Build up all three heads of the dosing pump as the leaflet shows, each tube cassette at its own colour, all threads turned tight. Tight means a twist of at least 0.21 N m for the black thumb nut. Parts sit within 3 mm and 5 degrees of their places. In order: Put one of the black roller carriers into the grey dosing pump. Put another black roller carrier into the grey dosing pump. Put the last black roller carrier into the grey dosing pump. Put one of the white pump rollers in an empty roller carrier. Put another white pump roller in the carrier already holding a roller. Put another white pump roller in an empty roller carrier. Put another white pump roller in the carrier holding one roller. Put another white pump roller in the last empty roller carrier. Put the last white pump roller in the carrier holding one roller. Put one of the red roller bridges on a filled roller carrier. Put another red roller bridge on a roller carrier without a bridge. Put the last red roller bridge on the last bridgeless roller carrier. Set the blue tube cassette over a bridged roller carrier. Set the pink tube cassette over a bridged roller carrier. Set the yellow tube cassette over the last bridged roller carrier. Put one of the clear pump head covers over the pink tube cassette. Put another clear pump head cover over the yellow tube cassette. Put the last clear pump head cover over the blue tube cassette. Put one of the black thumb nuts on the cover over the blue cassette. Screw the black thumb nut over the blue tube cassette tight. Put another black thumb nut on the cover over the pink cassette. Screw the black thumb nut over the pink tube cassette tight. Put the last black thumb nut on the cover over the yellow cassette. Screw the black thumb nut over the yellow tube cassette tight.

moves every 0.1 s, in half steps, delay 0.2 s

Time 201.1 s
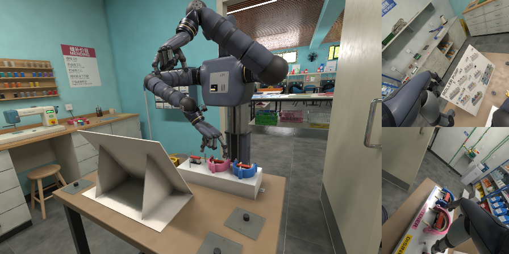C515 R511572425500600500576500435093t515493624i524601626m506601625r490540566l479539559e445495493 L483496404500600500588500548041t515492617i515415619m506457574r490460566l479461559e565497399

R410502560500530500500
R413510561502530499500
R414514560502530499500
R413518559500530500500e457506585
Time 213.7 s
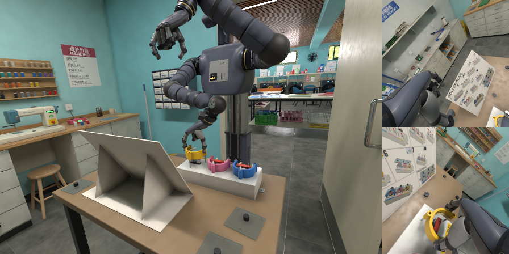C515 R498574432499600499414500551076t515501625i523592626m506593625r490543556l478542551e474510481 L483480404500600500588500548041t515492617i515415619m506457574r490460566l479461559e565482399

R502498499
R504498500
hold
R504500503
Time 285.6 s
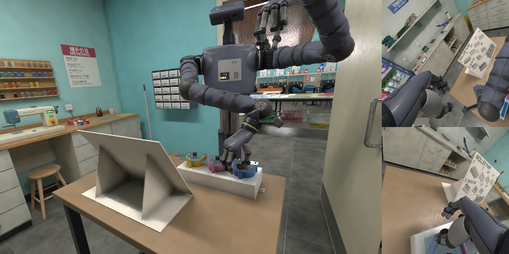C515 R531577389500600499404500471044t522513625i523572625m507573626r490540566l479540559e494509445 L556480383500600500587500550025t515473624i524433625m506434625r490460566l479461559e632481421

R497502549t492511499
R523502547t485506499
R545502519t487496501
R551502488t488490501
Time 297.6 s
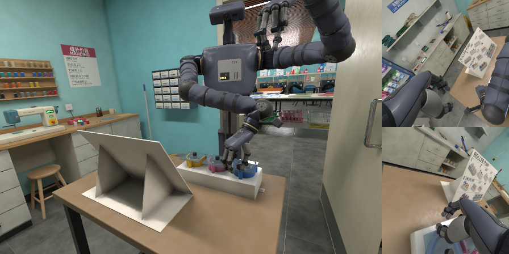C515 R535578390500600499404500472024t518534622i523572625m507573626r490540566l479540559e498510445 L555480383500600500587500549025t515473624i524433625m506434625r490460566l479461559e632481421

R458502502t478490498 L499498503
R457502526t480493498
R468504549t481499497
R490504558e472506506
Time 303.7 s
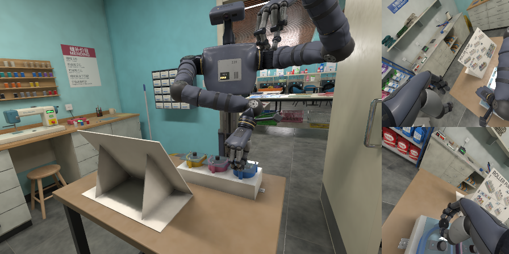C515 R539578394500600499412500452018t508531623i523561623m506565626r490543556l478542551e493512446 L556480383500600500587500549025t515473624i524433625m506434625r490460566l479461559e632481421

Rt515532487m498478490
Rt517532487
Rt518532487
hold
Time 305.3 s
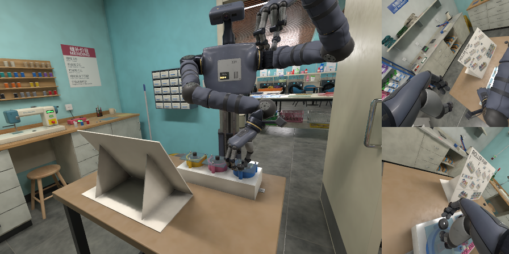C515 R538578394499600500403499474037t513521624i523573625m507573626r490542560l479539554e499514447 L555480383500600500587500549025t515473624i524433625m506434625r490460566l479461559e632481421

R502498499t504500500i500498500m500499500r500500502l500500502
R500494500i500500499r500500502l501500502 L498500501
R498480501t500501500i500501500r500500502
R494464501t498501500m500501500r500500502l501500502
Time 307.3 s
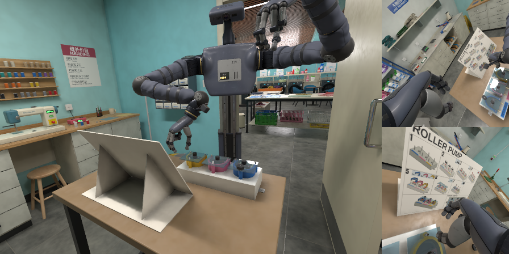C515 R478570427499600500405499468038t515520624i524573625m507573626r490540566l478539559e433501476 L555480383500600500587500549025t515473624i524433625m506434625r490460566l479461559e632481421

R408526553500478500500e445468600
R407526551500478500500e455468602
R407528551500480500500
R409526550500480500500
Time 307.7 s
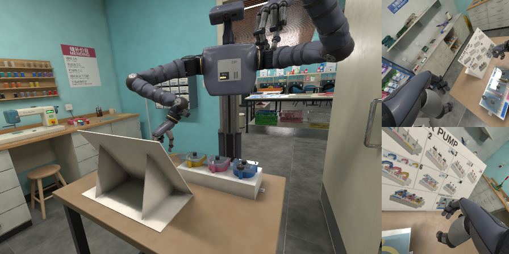C515 R455577439500600500413500451038t515520624i524573625m507573626r490540566l478539559e421495498 L555480383500600500587500549025t515473624i524433625m506434625r490460566l479461559e632481421

R407526551500480500500
R407526551500480500500
R407526551498480501500
R407526551498480501500
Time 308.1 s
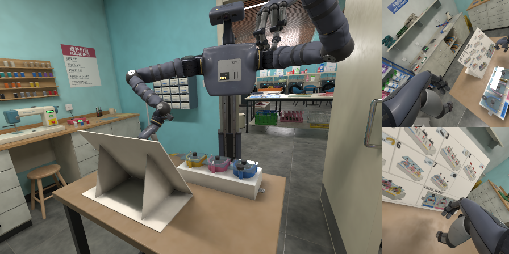C515 R435583450500600500421500439038t515520624i524573625m507573626r490540566l478539559e417488519 L555480383500600500587500549025t515473624i524433625m506434625r490460566l479461559e632481421

R408526553500480500500
R411526551500480500500
R419522544500482500500
R432520537499484498500
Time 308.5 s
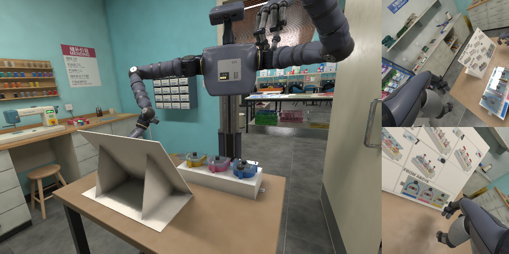C515 R418588460500600500430500429038t515520624i524573625m507573626r490540566l478539559e417483533 L555480383500600500587500549025t515473624i524433625m506434625r490460566l479461559e632481421

R449514528499488498500
R467510518500492500500
R484504509 L502500499
R495500503
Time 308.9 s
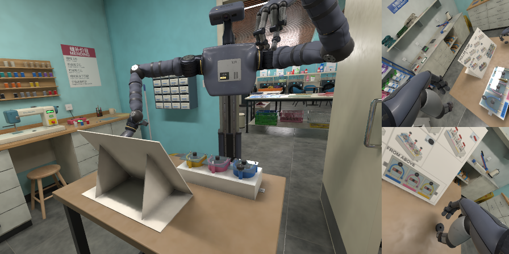C515 R404591467500600500438500422038t515520624i524573625m507573626r490540566l478539559e417481537 L555480383500600500587500549025t515473624i524433625m506434625r490460566l479461559e632481421

hold
hold
hold
hold
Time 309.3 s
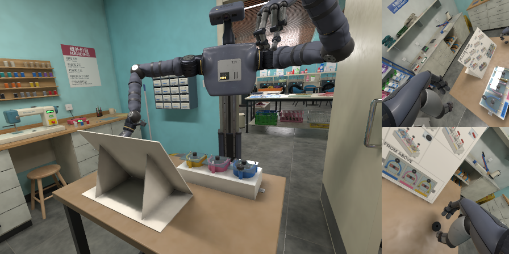C515 R403592468500600500439500421038t515520624i524573625m507573626r490540566l478539559e417481537 L555480383500600500587500549025t515473624i524433625m506434625r490460566l479461559e632481421

hold
R501498502
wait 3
R497518499
R497538499
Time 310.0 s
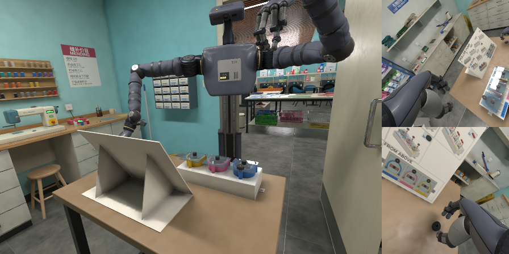C515 R403591468500600500439500421038t515520624i524573625m507573626r490540566l478539559e417480537 L555480383500600500587500549025t515473624i524433625m506434625r490460566l479461559e632481421

R500544500
R500538500
R500530500
R502520499
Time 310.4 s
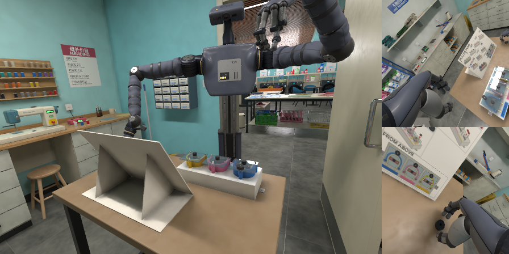C515 R403600468500600500439500421038t515520624i524573625m507573626r490540566l478539559e417485531 L555480383500600500587500549025t515473624i524433625m506434625r490460566l479461559e632481421

hold
R501502502
Rt500504500i500497500m500496500
Ri500496500m500495500
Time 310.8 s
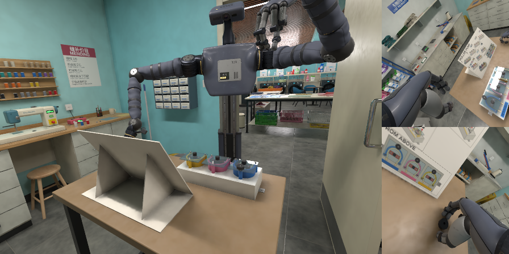C515 R403602468500600500439500421038t515520624i524573625m507574625r490540566l478539559e417486529 L555480383500600500587500549025t515473624i524433625m506434625r490460566l479461559e632481421

Rt500504500i500496500m500495500
Rt500504500i500496500m500495500
Rt500504500i500496500m500495500
Rt500504500i500496500m500495500
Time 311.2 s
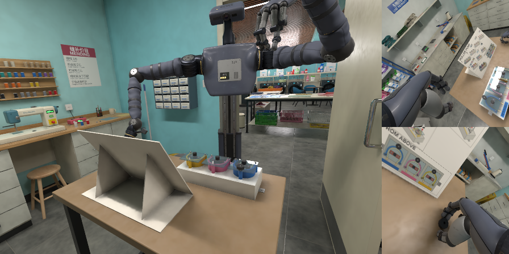C515 R403602468500600500439500421029t515523624i524568625m507567625r490540566l478539559e417486530 L556480383500600500587500549025t515473624i524433625m506434625r490460566l479461559e632481421

Rt500505500i500496500m500495500
Rt500505500i500496500m500495500
Rt500506500i500496500m500495500
Rt500501499i500496500m500500499
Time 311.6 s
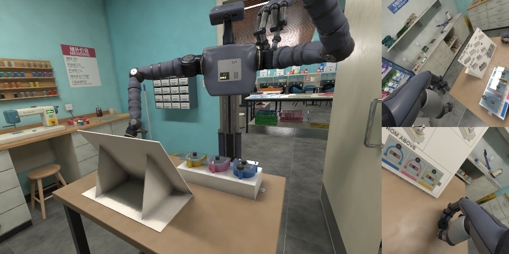C515 R403602468500600500439500421023t515525625i524564625m507562626r490540566l478539559e417486530 L556480383500600500587500549025t515473624i524433625m506434625r490460566l479461559e632481421

Rt500504499i499500500m500498499
Rt500509498i499498499m500496498r500500499l500500499
R499502498t501515497i499496499m499493498r500500497l501500497
Rt501518495i499494498m499492497
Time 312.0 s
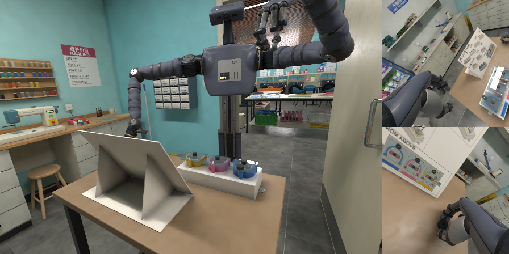C515 R403602468500600500439500421021t515526625i523563625m507561625r490540566l478539559e417486530 L555480383500600500587500549025t515473624i524433625m506434625r490460566l479461559e632481421

R499500498r500500497
R499490498t501516496i499493498r500500497l501501497
R501478497498498501500
R511460494498490501500r500500497
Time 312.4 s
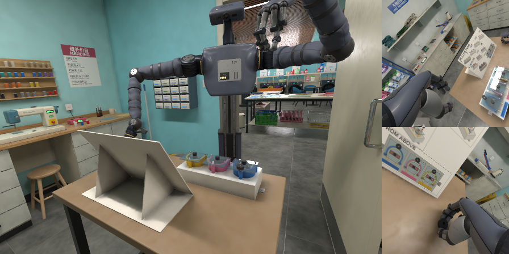C515 R403601468500600500439500421019t516528624i523563625m506561625r490540562l479540555e417486530 L555480383500600500587500549025t515473624i524433625m506434625r490460566l479461559e632481421

R526446488500484500500t500515496r500501497l500500498
R548440476500476500500
R569444464500472500500r500501497l500500498
R583452455500470500500
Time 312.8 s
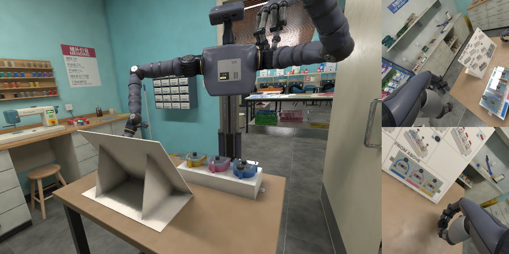C515 R408591465500600500448500415019t515528624i523563625m506561625r490541559l479540553e417481536 L555480383500600500587500549025t515473624i524433625m506434625r490460566l479461559e632481421

R588462452500468500500
R591470450500468500500r500501499l500501499
R591476450500470500500
R596478450499468498500
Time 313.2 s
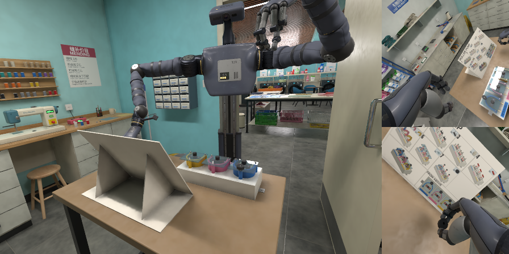C515 R429582454499600500471499404019t515528624i523563625m506561625r490541557l479541552e417481536 L555480383500600500587500549025t515473624i524433625m506434625r490460566l479461559e632481421

R596480450499468498500r499501499l500501499
R595482448500468500500e494518444
R596484450502468499500
R593480449500470500500
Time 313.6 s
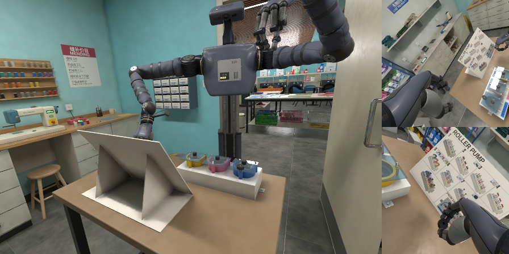C515 R450578443500600499495499400019t515528624i523563625m506561625r490542556l478542551e416485526 L555480383500600500587500549025t515473624i524433625m506434625r490460566l479461559e632481421

R594484451500472500500
R596482450499478498500
R596482450499484498500
R596482450e523522408
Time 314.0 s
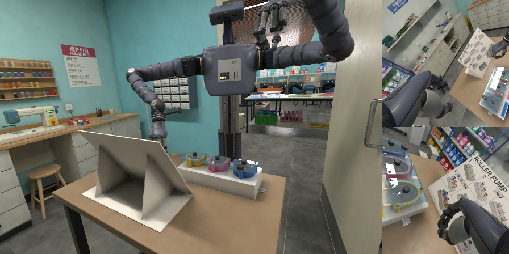C515 R468575433500600500512500401019t515528624i523563625m506561625r490542556l478542551e417489511 L555480383500600500587500549025t515473624i524433625m506434625r490460566l479461559e632481421

R595482448e529518402
R593482449
R594484451
R595484453
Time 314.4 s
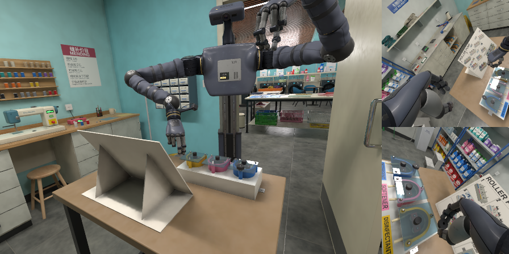C515 R488571422500600500516500401019t515528624i523563625m506561625r490542556l478542551e423493491 L555480383500600500587500549025t515473624i524433625m506434625r490460566l479461559e632481421

R592486452e558516409
R583492457e557514421
R570498462e551514438
R547508474e539512458
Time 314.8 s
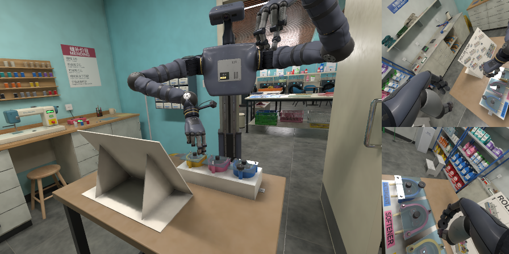C515 R508568412500600500515500401019t515528624i523563625m506561625r490542556l478542551e434497473 L555480383500600500587500549025t515473624i524433625m506434625r490460566l479461559e632481421

R528516485e526514477
R511512496
R503504501
hold
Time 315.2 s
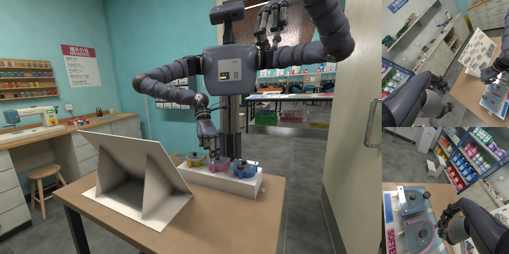C515 R515571408500600500515500401019t515528624i523563625m506561625r490542556l478542551e441500467 L555480383500600500587500549025t515473624i524433625m506434625r490460566l479461559e632481421

R500500500
R500502500
R500510500
R497518499
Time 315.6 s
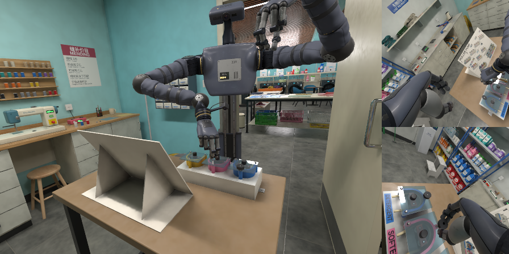C515 R515571408500600499515499401019t515528624i523563625m506561625r490542556l478542551e441500467 L555480383500600500587500549025t515473624i524433625m506434625r490460566l479461559e632481421

R499518498
R500512500
R501510502t499515496i499492497r500501500
R500512500
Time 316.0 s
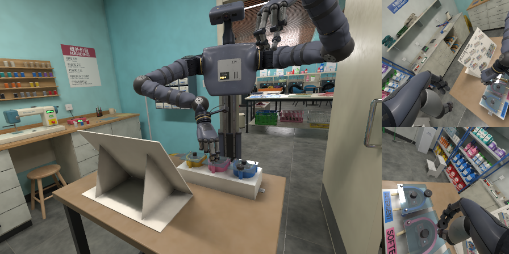C515 R515574408500600500515499401019t515528624i523563625m506561625r490542556l478542551e441502467 L555480383500600500587500549025t515473624i524433625m506434625r490460566l479461559e632481421

hold
hold
hold
hold
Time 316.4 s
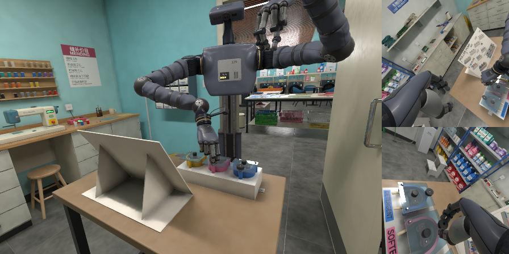C515 R515576408500600500515499401019t513527624i523562625m506561625r490543556l478542550e441503467 L555480383500600500587500549025t515473624i524433625m506434625r490460566l479461559e632481421

hold
Rt502515496
R498498501
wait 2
R501500502
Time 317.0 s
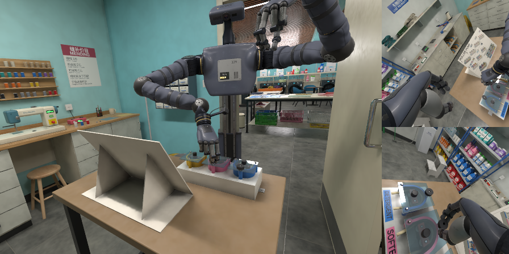C515 R515576408500600499515499401019t514527624i523562625m506561625r490543556l478542550e441503467 L555480383500600500587500549025t515473624i524433625m506434625r490460566l479461559e632481421

hold
R500504500
R500508500500508500500
R500506500500546500500e526526486
R500502500500588500500
R500500500500608500500e571552463
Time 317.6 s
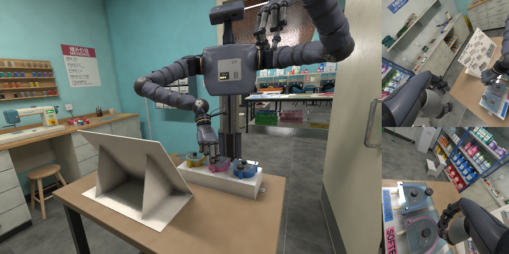C515 R514577408500600500509499400019t514527624i523562625m506561625r490543556l478542550e443506466 L555480383500600500587500549025t515473624i524433625m506434625r490460566l479461559e632481421

R500500500500612500500
R500500500501612502500e591548466
R501500502501604502500t502512497i499495498m500495498
R501500502501566502500t501504499i500498499m500498499
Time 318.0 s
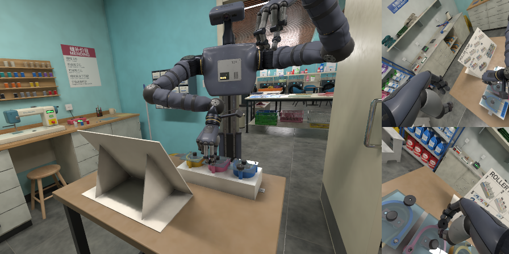C515 R514577408501600500429500430019t513527624i523562625m506561625r490543556l478542550e460517459 L555480383500600500587500549025t515473624i524433625m506434625r490460566l479461559e632481421

Rt500499500i500501500m500501500
R500498500500504500500t500498500i500502500m500502500
Rt501497500i500503500m500503500
R500500500t501496500i500504500m500504500
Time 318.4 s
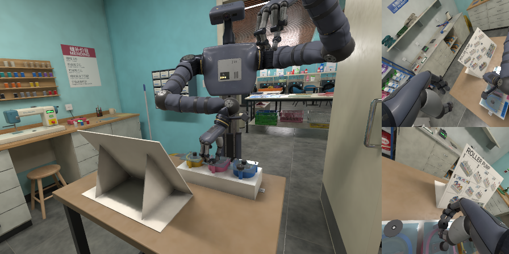C515 R515577408500600500412500453023t513525624i524564625m506563626r490543556l478542550e467520458 L555480383500600500587500549025t515473624i524433625m506434625r490460566l479461559e632481421

Rt501494500i500507501m500509500r500498503l500499504
Rt501497500r500497504l500499503
Rt501499500r500499505l501498506
Ri500502500r500499503l500499502
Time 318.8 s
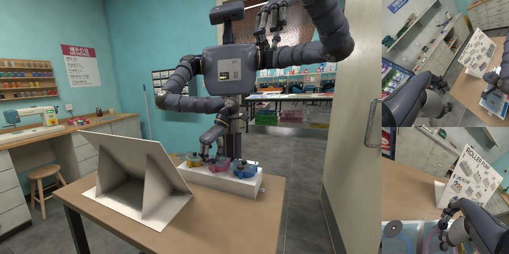C515 R515577408500600500412500453033t514521624i524569625m506569626r490542557l478541552e467520458 L555480383500600500587500549025t515473624i524433625m506434625r490460566l479461559e632481421

Rl500500502
R496500500500502500500r500500502l500500502
R490502494500504500500r500500502
R488502474r500500502
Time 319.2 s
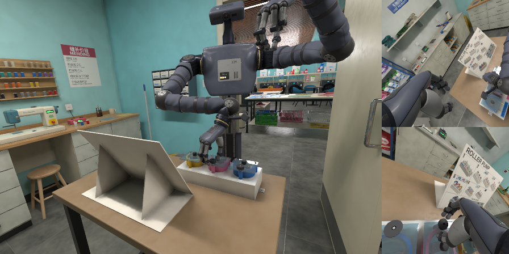C515 R514577408500600500411500454036t515521624i524572625m506573626r490540562l478540556e467520458 L555480383500600500587500549025t515473624i524433625m506434625r490460566l479461559e632481421

R487500459r500500502l501500502
R472498465t501504500r500500502
R456498483r500500502e471486505
R454500511t499509499l500499501e460490515
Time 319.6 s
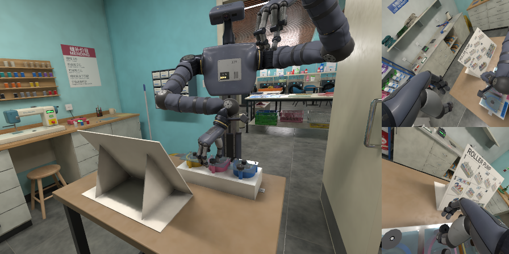C515 R511577402500600500411500455042t516515625i524572625m506573626r490541565l479540559e467519457 L556480383500600500587500550025t515473624i524433625m506434625r490460566l479461559e632481421

R464500538t496510499e461498521
R492502552t491507499
R524502548t490499500
R547502520t492494501
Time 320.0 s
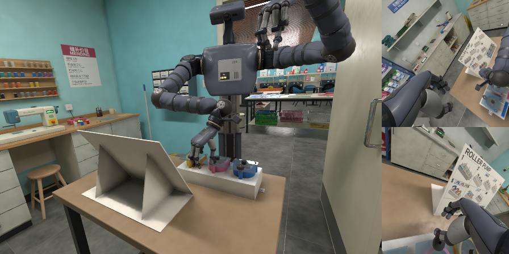C515 R504577405500600499410500456029t521528624i524572625m506573626r490540566l478539560e460518460 L555481382500600500587500549025t515473624i524433625m506434625r490460566l479461559e632481421

R552502487t496492501
R532502462t500494501
R504500450t506494501 L503502496
R474498460t509499501
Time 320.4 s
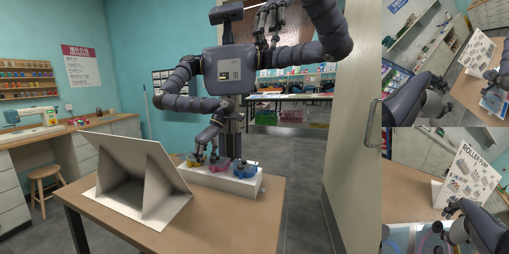C515 R513577408500600500411500455034t507524624i524572625m506573626r490540566l478539560e466520458 L555480384500600500587500549025t515473624i524433625m506434625r490460566l479461559e632481421

R452498483t509505500e472484504
R450500513t505509499 L494500501
R463500536t499512499
R492502548t494509499
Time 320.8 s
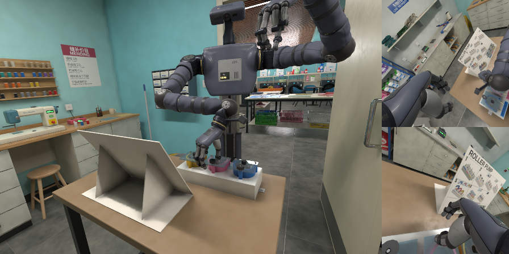C515 R508577401500600499411500455044t521513625i524572625m506573626r490540566l478539560e463518458 L556480383500600500587500550025t515473624i524433625m506434625r490460566l479461559e633481421

R517502548t487505500
R542502527t487495501
R553504496t488487502
R540504469t493482503
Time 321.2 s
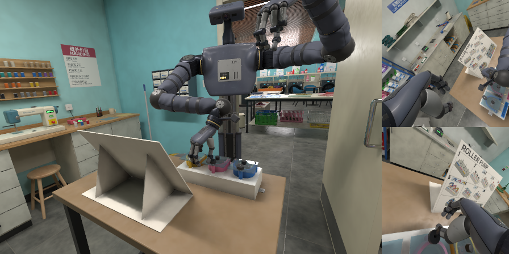C515 R507577409500600499410499456021t520537621i524572625m506573626r490540566l478539560e462520460 L555480383500600500587500549025t515473624i524433625m506434625r490460566l479461559e632481421

R520502453t500477505 L510502492
R495502457t505476505e503486489 L510502492
R477502474t514478506e482486501
R475504504t519482505
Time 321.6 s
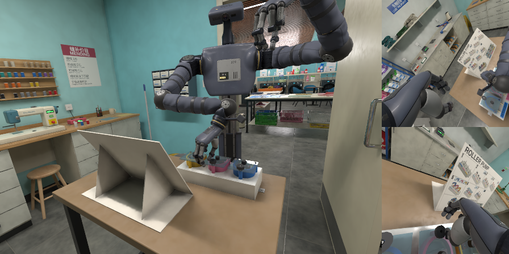C515 R509577403499600500411499455030t493528620i524572625m506573626r490540566l478539560e465519457 L555480384500600500587500549025t515473624i524433625m506434625r490460566l479461559e632481421

R484504529t523488504
R506506540t522492502 L501502497
R527506538t522493501 L497500499
R547502515t518495500
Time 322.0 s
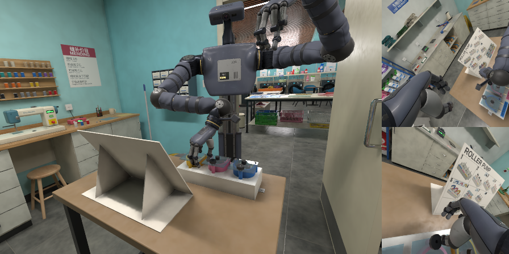C515 R504577406500600500411500454040t508517624i524572625m506573626r490540566l478539560e460519460 L556480383500600500587500550025t515473624i524433625m506434625r490460566l479461559e633481421

R550500487t514498500
R530500463t508503500
R502500453t492507500e519486481
R472500465t488508500
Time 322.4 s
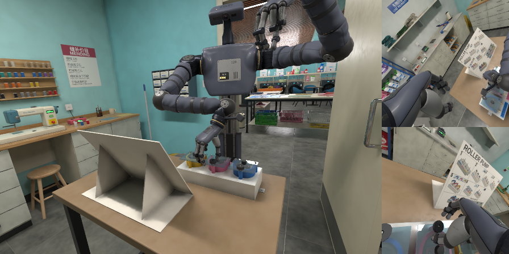C515 R513577407500600500411500454045t528512625i524572625m506573626r490540566l478539560e467520458 L556480383500600500587500550025t515473624i524433625m506434625r490460566l479461559e632481421

R455498488t488507500
R458500519
R471500539t494504499
R499502548t491501499
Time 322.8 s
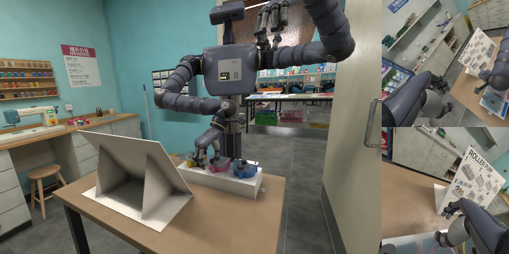C515 R507577401500600500411500455038t521519625i524572625m506573626r490540566l478539560e463518458 L555480383500600500587500550025t515473624i524433625m506434625r490460566l479461559e632481421

R528502546t490495500
R547502520t493491501e528508489
R552502490t497490501e542502477
R532500462t500494501e535494476 L505502497
